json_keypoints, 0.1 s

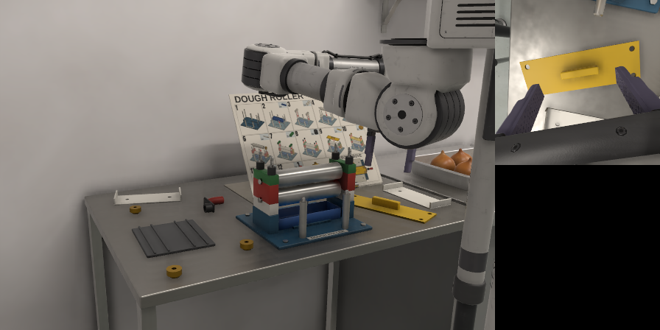R 288 -386 114, 8 19 -98, 93 -36 0, 89. Base. Camera 266 776 400, 30 -92 -25, -95 -31 0
{"arm": {"points": [278.3, -409.3, 231.5, 236.8, -366.3, 114.1, 338.3, -405.6, 114.3]}, "base": [0.0, 0.0, 0.000]}

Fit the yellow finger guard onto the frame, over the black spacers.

{"arm": {"points": [275.0, -412.7, 193.5, 235.4, -368.0, 76.1, 335.1, -411.6, 76.3]}}
